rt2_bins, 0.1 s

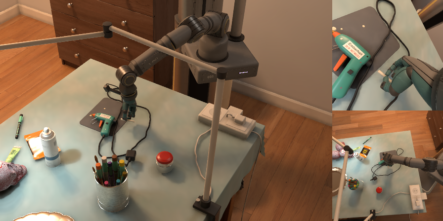R 349 -452 35, 47 -30 -83, -63 55 -55, 0, tips 14 31 90, 16 46 92, 6 36 61. Camera 1631 -621 1188, -74 19 -65, 23 97 2

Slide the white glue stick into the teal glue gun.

0 127 127 126 128 128 128 255 128 128 128 128 128 128 128 128 128
